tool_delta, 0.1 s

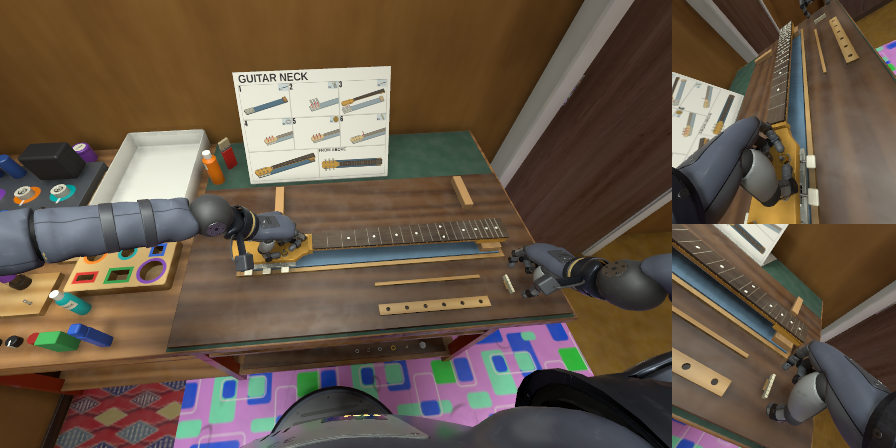R 407 586 278, 0 100 0, -7 0 100, 36, tips 15 11 125, 15 82 126, 6 43 74, -10 40 66, -22 39 60. L -119 588 342, 0 100 0, -87 0 -50, 11, tips 18 -28 107, 18 -63 108, 6 -45 64, -10 -42 57, -22 -41 51. Base. Head -9 54. Camera 1492, 0 81 59, 100 0 0

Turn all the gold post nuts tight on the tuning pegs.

R500500500500500500501t500500500i500500500m500500500r500500500l500500500 L500500501500500500504t499502499i500496500m500501508r500502507l501502506 B500500500
